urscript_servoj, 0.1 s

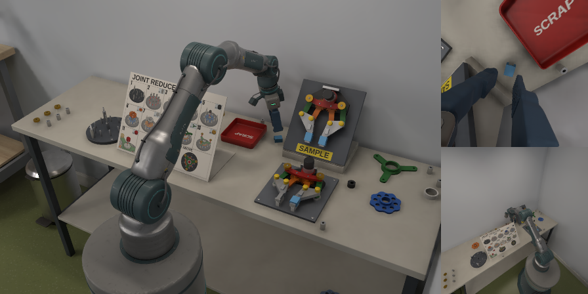R joints -7 46 75 -10 53 57, 723 50 922, 13 -13 -98, 70 72 0, 33. Torso joints 143. Base. Camera -506 -816 1911, 59 56 -59, 66 -75 -5
servoj([-0.1231, 0.7961, 1.3072, -0.1786, 0.9242, 0.9949])
rq_move(161)
set_torso([0.143])
set_base([0.000, 0.000, 0.0000])

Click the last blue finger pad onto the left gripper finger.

servoj([-0.1222, 0.7999, 1.3213, -0.1801, 0.8994, 0.9948])
